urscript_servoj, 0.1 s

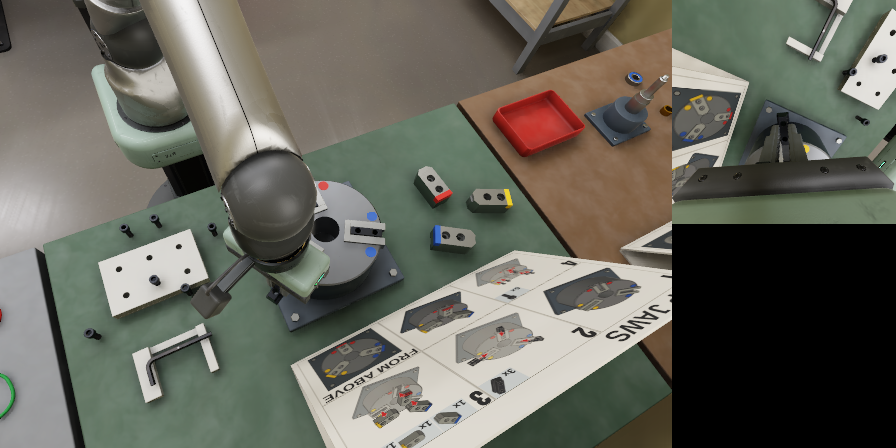R joints -18 20 -14 101 6 59 62, 533 53 103, 2 0 -100, -87 -49 -1, 11. Torso joints 430. Base. Camera 692 3 618, -36 27 -89, 45 89 9
servoj([-0.3099, 0.3499, -0.2510, 1.7607, 0.0999, 1.0275, 1.0811])
rq_move(229)
set_torso([0.430])
set_base([0.000, 0.000, 0.0000])

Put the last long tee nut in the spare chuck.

servoj([-0.3080, 0.3488, -0.2456, 1.7620, 0.1143, 1.0340, 1.0767])
rq_move(255)
